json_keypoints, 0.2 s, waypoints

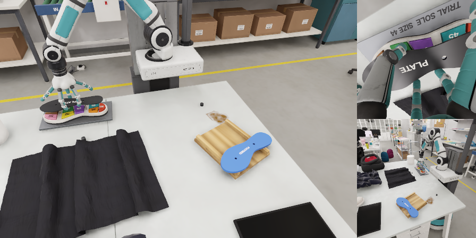R 135 -469 106, 0 0 -100, 98 22 0, 81, tips 0 -44 156, 110 -36 131, 29 41 153, -30 42 154, -117 -38 124. Base. Camera 1130 -211 765, -72 22 -66, 28 96 2
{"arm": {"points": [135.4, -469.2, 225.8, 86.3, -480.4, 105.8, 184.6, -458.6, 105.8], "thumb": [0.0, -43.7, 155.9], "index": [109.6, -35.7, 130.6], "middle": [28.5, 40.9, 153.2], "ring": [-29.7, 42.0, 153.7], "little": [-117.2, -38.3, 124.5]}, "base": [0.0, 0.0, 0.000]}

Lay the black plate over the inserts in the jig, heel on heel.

{"arm": {"points": [135.7, -467.9, 225.8, 94.4, -476.8, 105.6, 177.6, -458.3, 105.9], "thumb": [0.0, -32.5, 154.4], "index": [111.2, -36.1, 129.1], "middle": [27.8, 34.4, 152.5], "ring": [-29.0, 34.4, 153.0], "little": [-118.0, -38.4, 124.0]}, "base": [0.3, 0.0, 0.000]}
